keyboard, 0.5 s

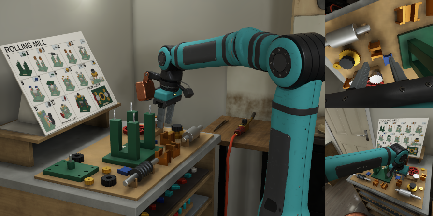R 5 489 1593, -14 99 8, -51 0 -86, 46. Camera 576, 0 27 96, 100 0 0

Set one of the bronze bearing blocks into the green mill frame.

> d2 f3
